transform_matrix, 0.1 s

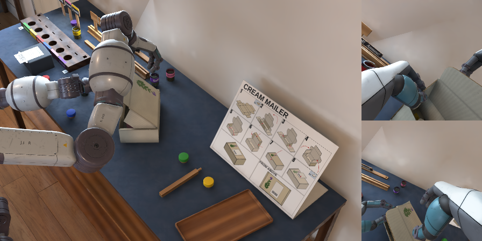R 762 131 251, -14 -2 -99, 97 19 -15, 70, tips 22 13 153, 30 103 154, 5 103 154. L 736 222 108, 74 -64 -19, -67 -72 -18, 0, tips 24 -48 153, 31 -70 155, 6 -65 153. Base. Camera 454 -1179 1324, 24 66 -71, 94 -34 0
right matrix: -0.186 0.972 -0.145 0.762 0.982 0.185 -0.019 0.131 0.008 -0.146 -0.989 0.251; gripper: 0.070; thumb: 0.022 0.013 0.153; index: 0.030 0.103 0.154; middle: 0.005 0.103 0.154
left matrix: 0.026 -0.671 0.741 0.736 -0.262 -0.720 -0.643 0.222 0.965 -0.177 -0.194 0.108; gripper: 0.000; thumb: 0.024 -0.048 0.153; index: 0.031 -0.070 0.155; middle: 0.006 -0.065 0.153
base: 0.000 0.000 0.000

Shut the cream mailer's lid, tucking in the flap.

right matrix: -0.134 0.980 -0.146 0.741 0.991 0.134 -0.012 0.131 0.008 -0.146 -0.989 0.235; middle: 0.005 0.103 0.155
left matrix: 0.026 -0.675 0.738 0.736 -0.264 -0.716 -0.646 0.222 0.964 -0.178 -0.197 0.107; thumb: 0.025 -0.063 0.147; index: 0.030 -0.056 0.150; middle: 0.007 -0.062 0.152
